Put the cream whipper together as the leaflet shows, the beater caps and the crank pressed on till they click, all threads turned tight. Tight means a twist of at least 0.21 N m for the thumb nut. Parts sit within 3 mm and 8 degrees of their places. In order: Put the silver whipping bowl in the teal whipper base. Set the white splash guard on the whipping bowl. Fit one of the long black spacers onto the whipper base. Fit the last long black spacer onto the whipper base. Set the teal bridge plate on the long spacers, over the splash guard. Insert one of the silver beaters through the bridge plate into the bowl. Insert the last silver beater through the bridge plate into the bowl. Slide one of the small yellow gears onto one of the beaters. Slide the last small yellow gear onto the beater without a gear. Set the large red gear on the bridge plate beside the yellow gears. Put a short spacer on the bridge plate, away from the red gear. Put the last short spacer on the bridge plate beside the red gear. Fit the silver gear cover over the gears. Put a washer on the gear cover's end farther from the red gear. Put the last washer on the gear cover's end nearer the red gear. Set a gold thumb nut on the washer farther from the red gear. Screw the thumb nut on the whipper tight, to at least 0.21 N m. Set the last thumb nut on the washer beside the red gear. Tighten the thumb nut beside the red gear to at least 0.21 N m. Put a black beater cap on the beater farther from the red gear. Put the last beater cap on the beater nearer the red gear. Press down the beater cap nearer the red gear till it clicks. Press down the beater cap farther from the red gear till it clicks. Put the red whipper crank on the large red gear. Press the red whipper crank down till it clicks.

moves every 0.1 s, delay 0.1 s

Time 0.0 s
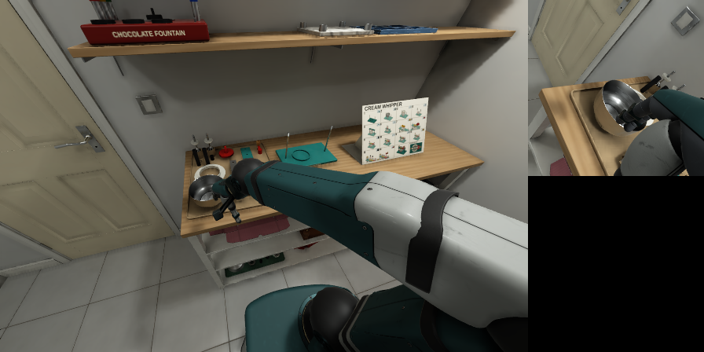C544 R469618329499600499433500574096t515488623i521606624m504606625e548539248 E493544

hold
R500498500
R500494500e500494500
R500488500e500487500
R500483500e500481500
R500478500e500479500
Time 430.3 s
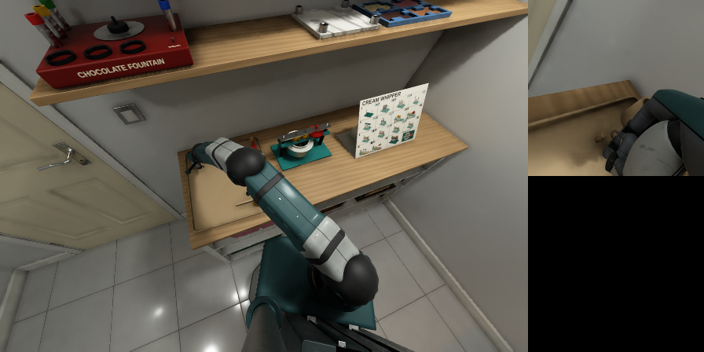C559 R411693377500600500429500570000t521544580i516552626m506543574e487593308 E510558

R500498500500500499500i501494498
R501493498499500499500
R501485498499500499500i501495498
R501478498i500500501
R500478499500499499500
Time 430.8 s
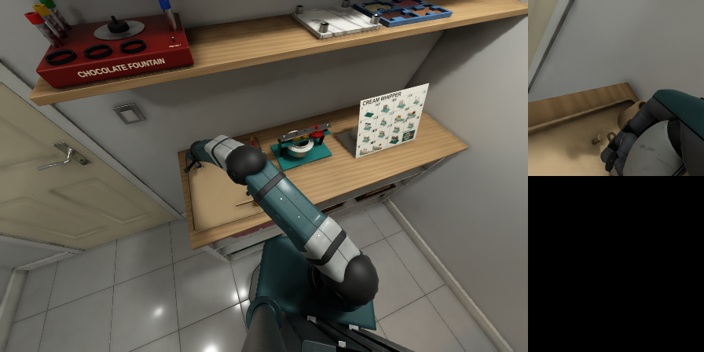C559 R412689376501600499429501570000t521544580i518546623m506543574e488590307 E510558

R500487500
R500496500
hold
hold
R498502502504500504500
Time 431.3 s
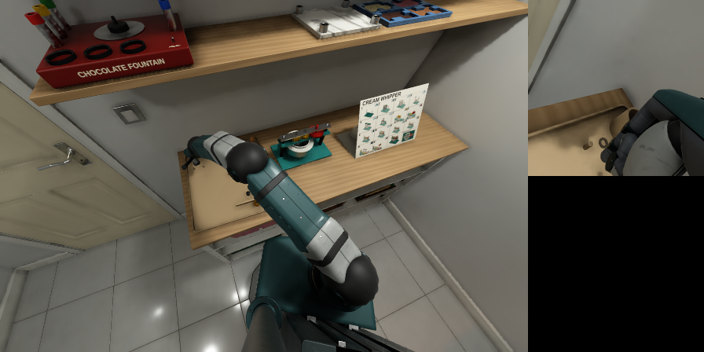C559 R412684376501600499428502570000t521544580i518546624m506543574e488586306 E510558

R497504504508500508500
R498504504510500510500
R499503503510501511500
R499504502511501512500
R499504502512500512500
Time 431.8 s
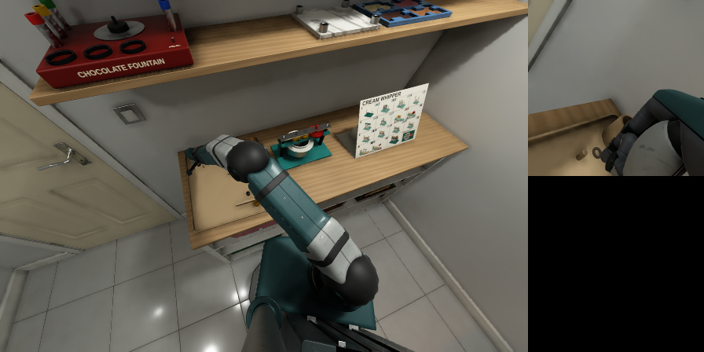C559 R410686378486598514430480569000t521544580i518546624m506543574e489585306 E510558

R500505502512500511500
R500505502511500511500
R498505503510500510500
R497505504508500509500
R498504503505500505500
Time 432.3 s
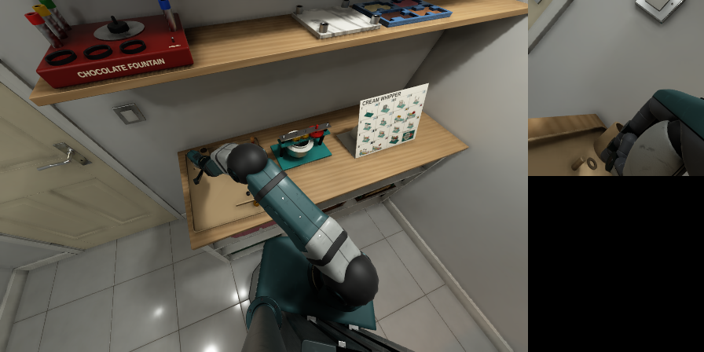C559 R408688380467589533437454562000t521544580i518546624m506543574e488588307 E510558

R499501501502500502500
hold
hold
R497505505
R495510508
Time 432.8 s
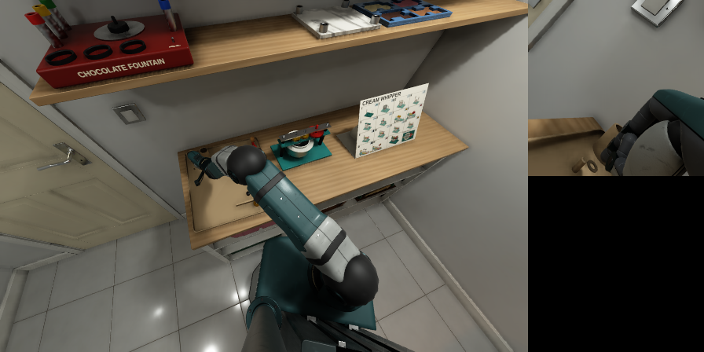C559 R408689381464587535438450561000t521544580i518546624m506543574e488590307 E510558

R495512507501500501500
R498510503
R500505501
hold
hold
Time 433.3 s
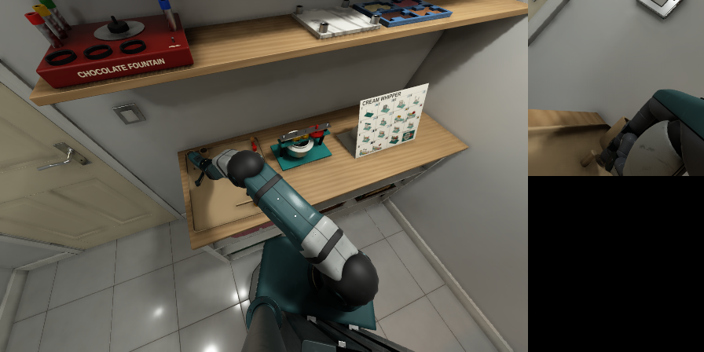C559 R406693384464586536439449560000t521544580i518546624m506543574e487597309 E510558

R500501500
R500502500
R500503500
R500503500
R501504500
R501505500i500502501
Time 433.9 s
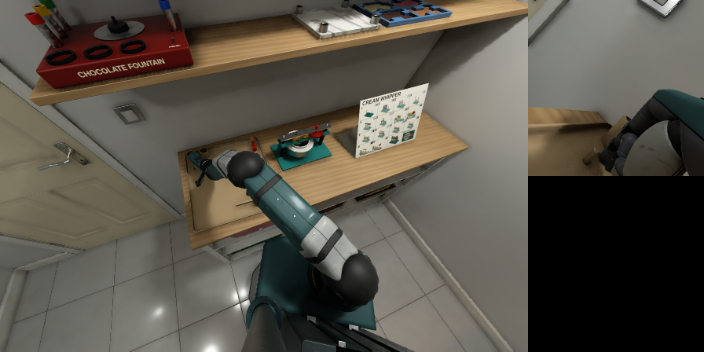C559 R406694384464586536439449560000t521544580i518547624m506543574e486598309 E510558

R500500500
hold
Ri499501500
Ri499500500
Ri500499500
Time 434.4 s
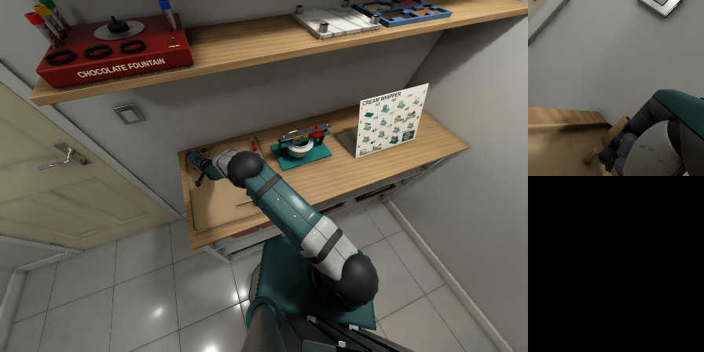C559 R406694384464586536439449560000t521544580i517548625m506543574e486597309 E510558

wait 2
R501501500
R501502500
R501504500
hold
R501504499
R503504498
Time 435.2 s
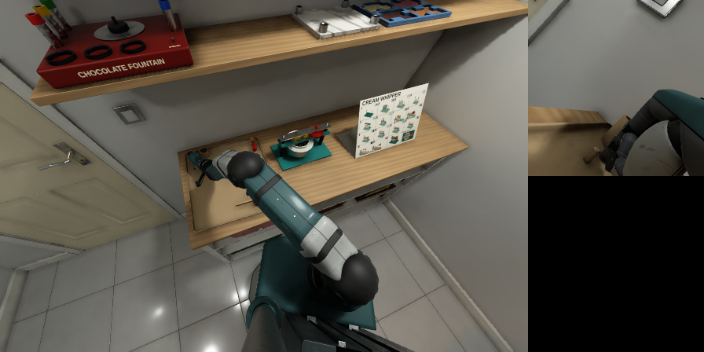C559 R406694384464586536439448560000t521544580i517549625m506543574e486598309 E510558

R504504496i500498499
R504504496
R504503496i500496499
R505503496
R505503495
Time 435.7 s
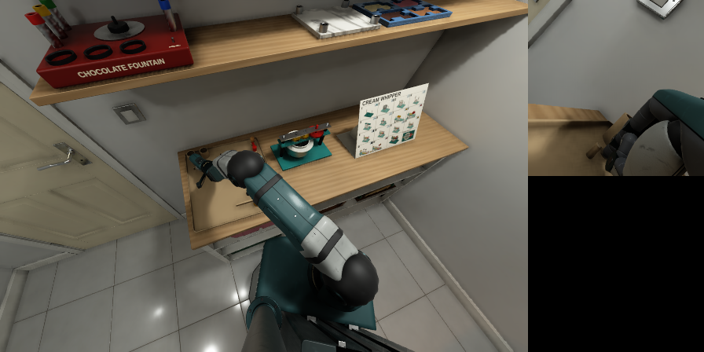C559 R407695382463586536439448560000t521544580i516554626m506543574e487597309 E510558

R505503495
R504503496i501492498
R504504496i501491497
R504503496i502490497
R505504495i502489496
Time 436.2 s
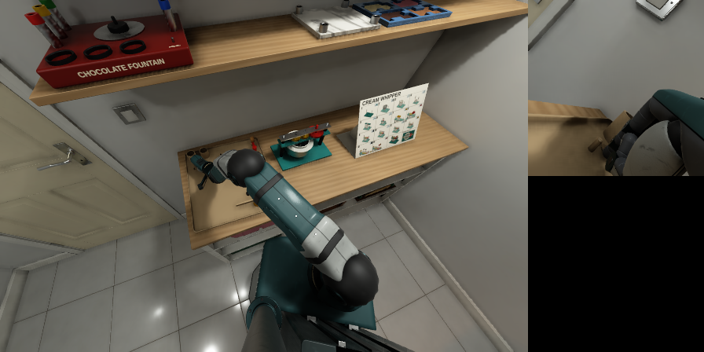C559 R409695380463586537439448560000t521544580i516553626m506543574e487595308 E510558

R505505495i501491497
R504504495i501491497
R505504495
R505504494i502489496
R505504494
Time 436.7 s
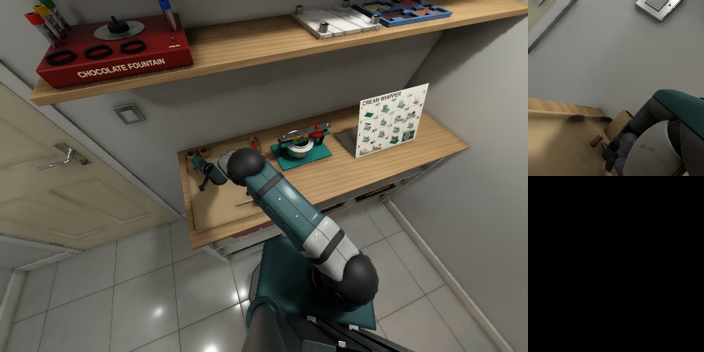C559 R411695378463585537439448560000t521544580i517549625m506543574e487593308 E510558

R505504495
R504504496
R503504497499500500500
hold
hold
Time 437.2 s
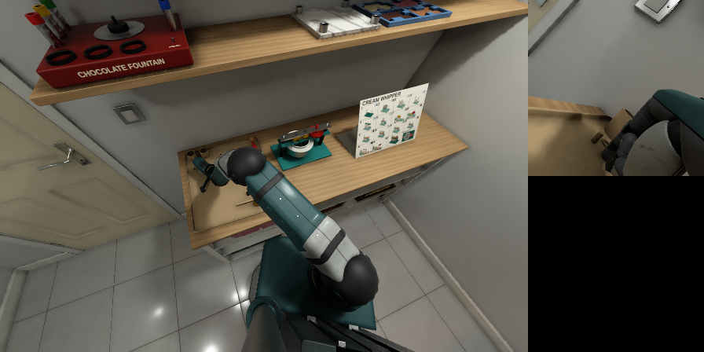C559 R412695377463585537439448560000t521544580i517548625m506543574e487592308 E510558

R500495500497500496500
R500490500493500493500
R499484500491500491500i501493497
R498480501491500490500i499503501
R498478502491500490500t500501500i499505502
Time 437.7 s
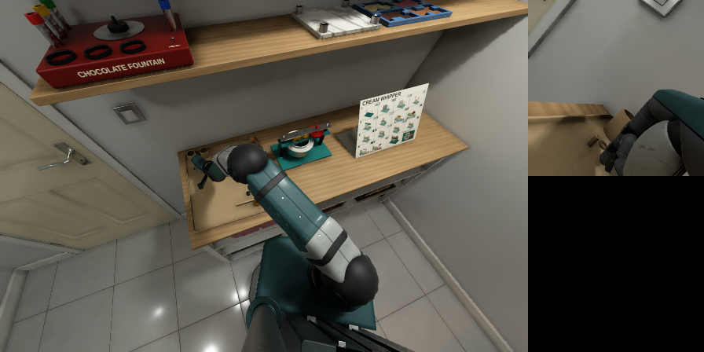C559 R412691377470591529436458564000t521543580i518542622m506543574e489587306 E510558

R498480502492500491500i499505502
R499487501495500494500i500502501
Ri500502501
Ri500501500
hold
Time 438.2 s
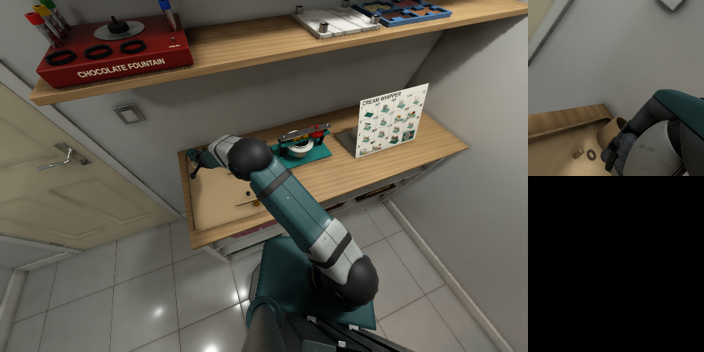C559 R412684377482597518431474568000t521544580i518547624m506543574e490581305 E510558

R499501501500500501500
R495506505503500503500
R491512509506500506500i500502501
R490516511508500508500
R491517510508500508500
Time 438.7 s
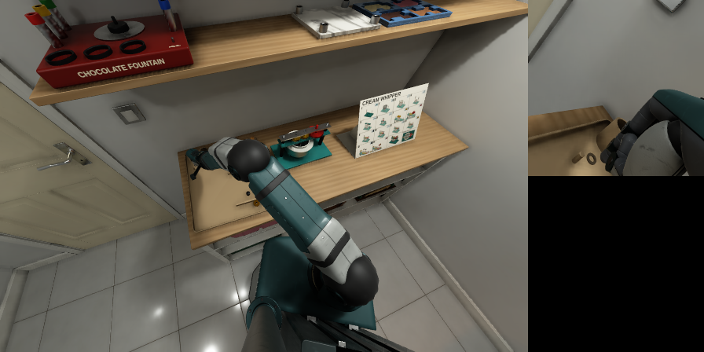C559 R410686379478595522432468566000t521544580i518546624m506543574e489585306 E510558

R493514508506500506500i499501500
R496511505504500505500
R499506502503500503500
hold
hold
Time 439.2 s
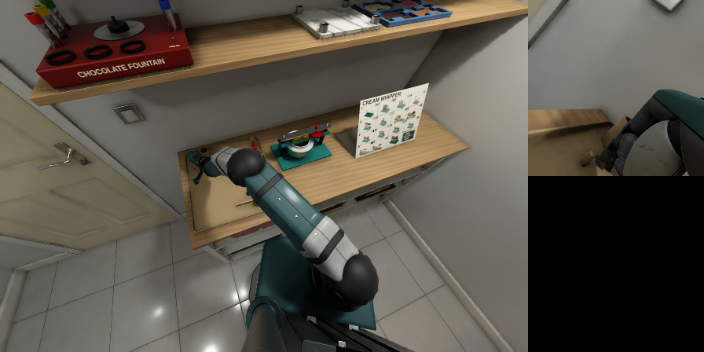C559 R406693383469590531436456563000t521544580i518546624m506543574e487594308 E510558

hold
R500501500
R500503500
R500504500
R501504500
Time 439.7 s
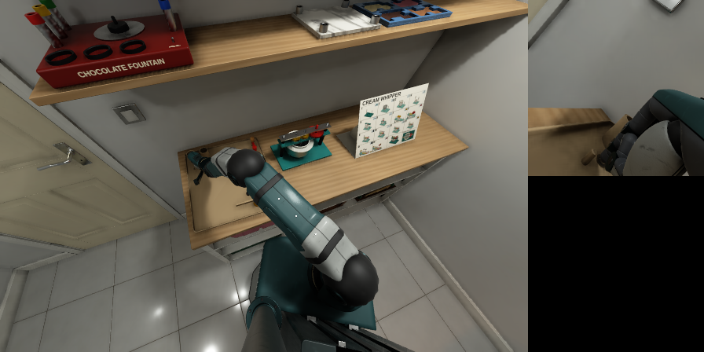C559 R406694383468589532436455563000t521544580i518546624m506543574e487595308 E510558

R501504500
R501505500
R500500500i500502501
Ri500503501
hold
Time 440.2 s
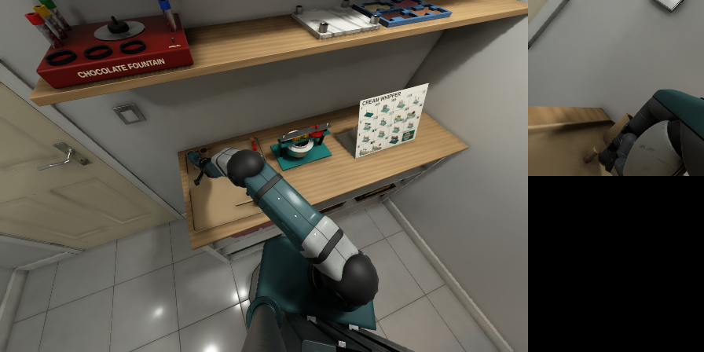C559 R406694383468589532436455563000t521544580i518546624m506543574e487596308 E510558

Ri499503501
hold
hold
hold
hold
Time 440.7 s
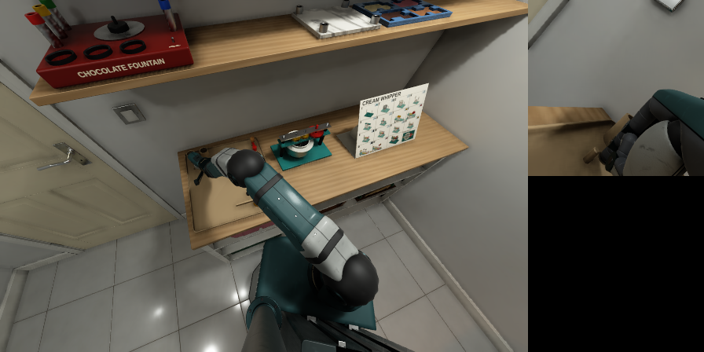C559 R406694383468589532436455563000t521544580i517549625m506543574e487596308 E510558

R500501500
R500502500
R500504500
hold
Ri500499500
R500504501
R501504500
R502504499
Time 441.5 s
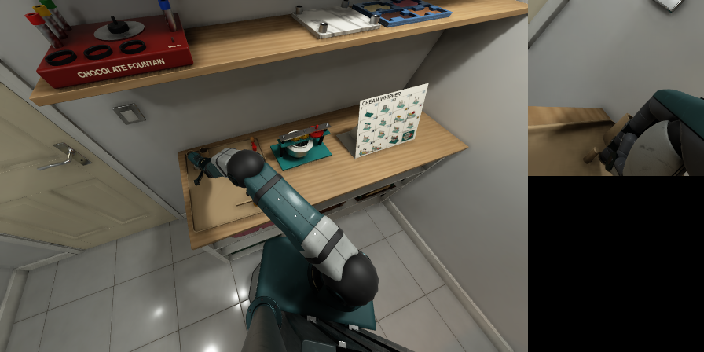C559 R406694383468589532436455562000t521544580i517549625m506543574e486596309 E510558

R502504498
R503504498499500500500i500498499
R503504497
R503504497i500497499
R503504497i501491497
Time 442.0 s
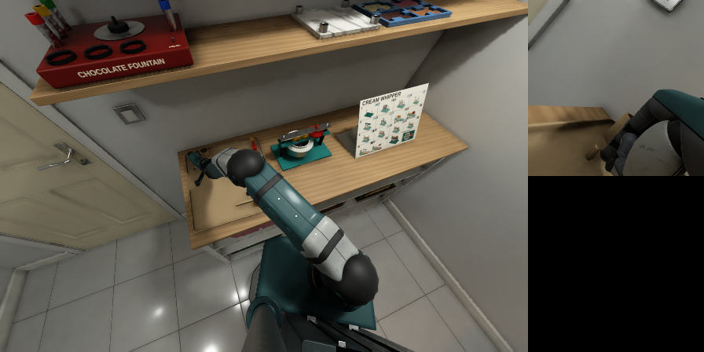C559 R407694382468589532437454563000t521544580i516553626m506543574e487595308 E510558

R503504498i501492498
R503504498i502490497
R503504497500500500500
R503504497
Ri501494498
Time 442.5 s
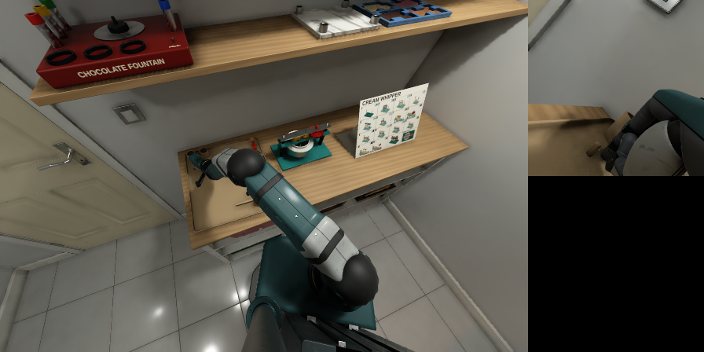C559 R408694381467589532437454563000t521544580i517549625m506543574e487594308 E510558

R501504499499500499500
Ri500494498
hold
R500500500
R499496500500498496500
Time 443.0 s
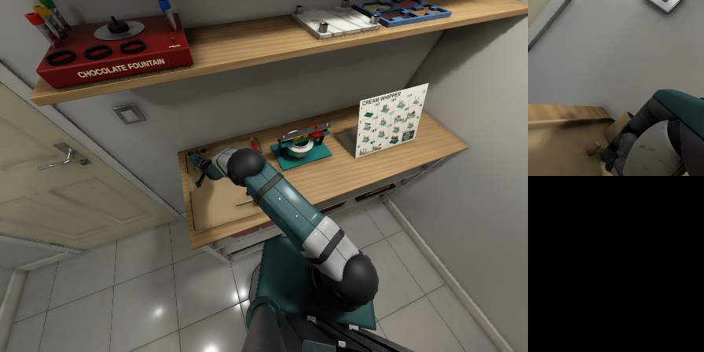C559 R408694381467589532437454563000t521544580i517547624m506543574e487594308 E510558

R499493500501497492500
R498491501501495488500i500498499
R497492501501493485500i500501501
R497492501501491483500i499504501
R497492501501490483500
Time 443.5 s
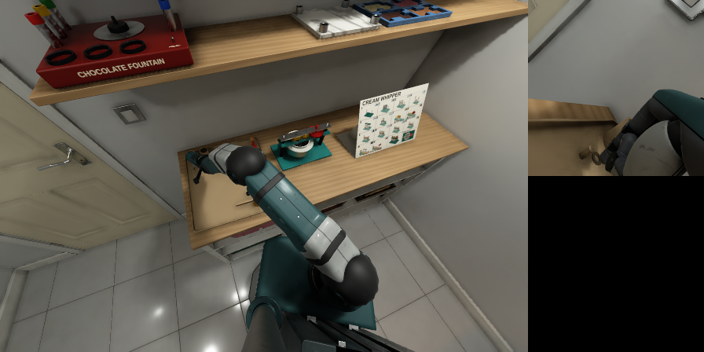C559 R408691381482593531424467556000t521544580i518545624m506543574e487591307 E510558

R496492502501490483500i500502501
R496494502500490484500
R497494502500489484500
R497494502500490485500
R498496501500493491500
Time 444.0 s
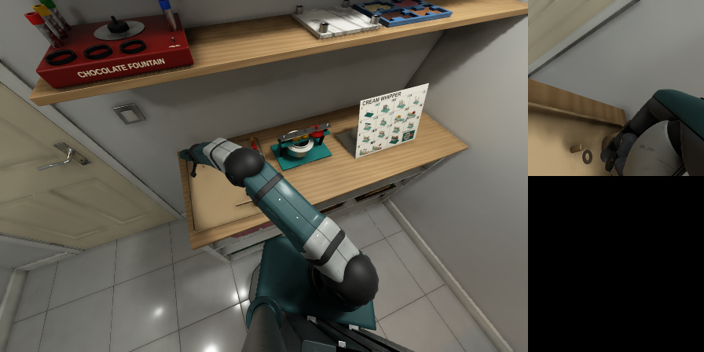C559 R407687382506595531408493539000t521544580i518547624m506543574e487591306 E510558

hold
hold
R500506500
R500513501
R500514501
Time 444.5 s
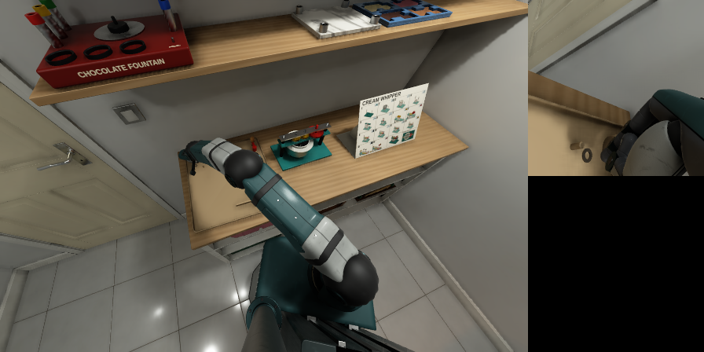C559 R406689382509594531406498535000t521544580i518547624m506543574e486594307 E510558

R500510500
R500505500
hold
hold
hold
R500501499
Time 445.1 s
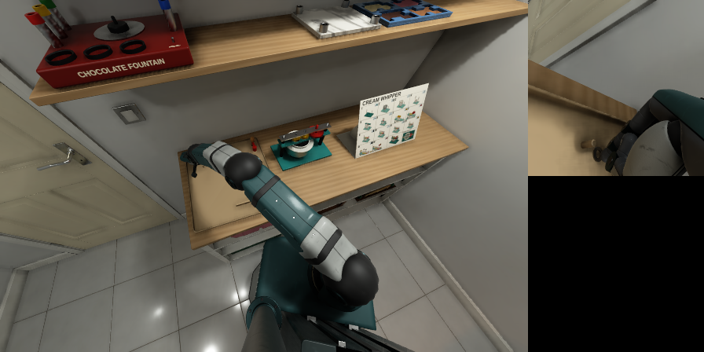C559 R406692383509594532406497535000t521544580i518547624m506543574e485597307 E510558

R500502499
R501504500
R501504500
R500504500
R500506500
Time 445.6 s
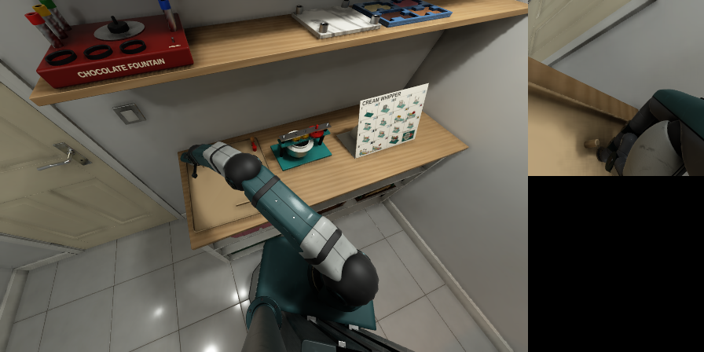C559 R406693383509594532406497535000t521544580i518547624m506543574e485598307 E510558

R500500500i499502501
Ri499503501
hold
R501500500
hold
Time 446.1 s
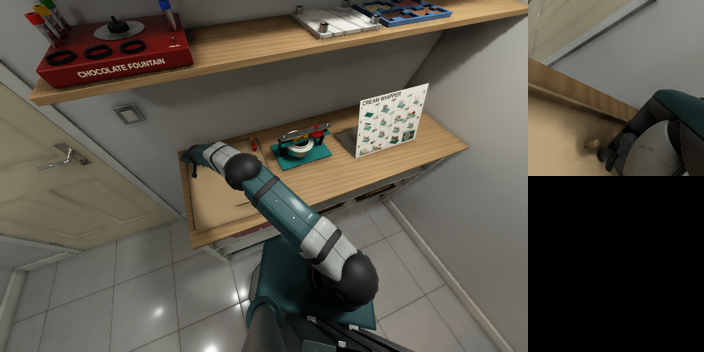C559 R406693383509594532406497535000t521544580i517548625m506543574e485598307 E510558

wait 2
R500502500
R500503500
hold
R501504499499501500500
R502504498498502500500
R504504497497503500500
R504504497497503500500
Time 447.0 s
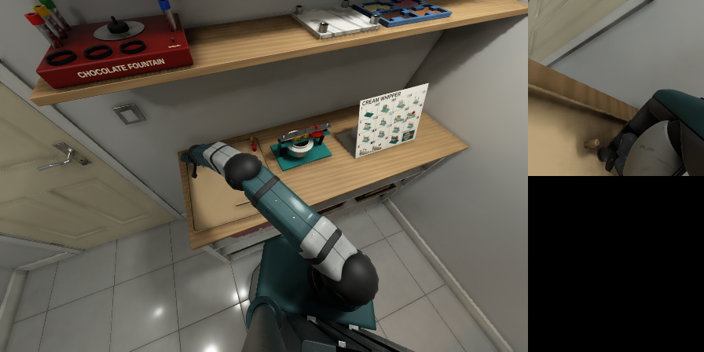C559 R406693382509595531407497536000t521544580i517549625m506543574e485598307 E510558

R504504496497503501500
R504504496497503501500i500497499
R505504495496503500500
R505504495496503500500
R505504496496503500500i501492498
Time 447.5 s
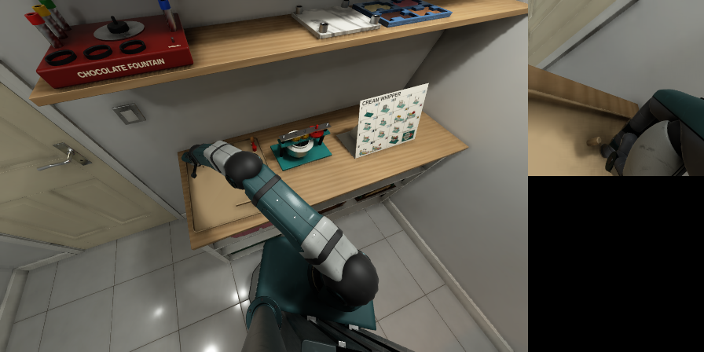C559 R408693381508596526409497542000t521544580i516554626m506543574e486596307 E510558

R505503496496503500500i501491497
R505503496496504500500i501493498
R504503496497503501500i501495498
R504503496497503501500
R505503496497503500500
